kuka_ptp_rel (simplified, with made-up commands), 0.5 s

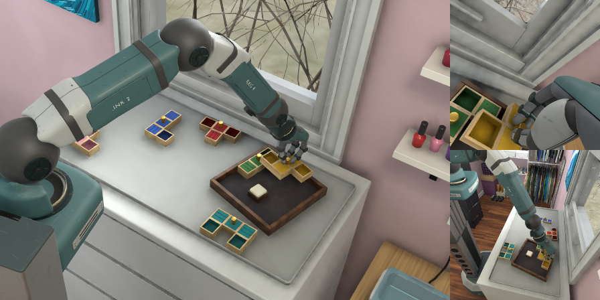R joints 35 65 78 5 3, 610 -366 92, -6 7 -100, 79 -60 -9, 6, tips 15 37 123, 23 56 124, 6 60 125. Torso joints 980. Base. Camera -573 -545 1222, 70 21 -69, 34 -94 6

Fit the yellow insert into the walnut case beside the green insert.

PTP_REL {A1 -0.08, A2 0.32, A3 0.15, A4 -0.84, A5 -0.52}
GRIP(0.0)
SET_middle({middle_x 0.0, middle_y -1.3, middle_z 0.2})
